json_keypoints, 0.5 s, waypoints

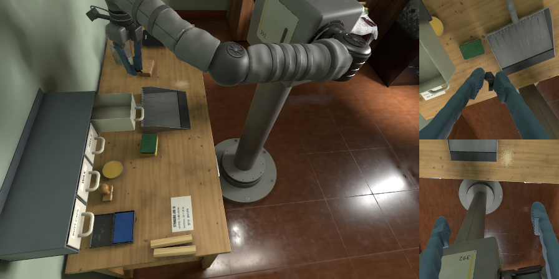R 290 -178 1257, 0 0 -100, -7 -100 0, 124. L 590 -48 1097, 1 1 -100, -75 -66 -1, 15. Camera 646 601 1617, -28 -49 -83, -91 40 7
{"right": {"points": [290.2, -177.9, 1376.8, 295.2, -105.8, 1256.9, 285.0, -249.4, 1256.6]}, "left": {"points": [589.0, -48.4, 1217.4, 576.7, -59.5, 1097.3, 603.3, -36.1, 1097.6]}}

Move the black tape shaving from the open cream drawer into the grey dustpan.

{"right": {"points": [290.1, -177.9, 1376.8, 295.2, -105.9, 1256.9, 284.9, -249.5, 1256.7]}, "left": {"points": [515.6, -119.3, 1062.9, 504.1, -129.2, 942.9, 527.0, -109.1, 942.9]}}
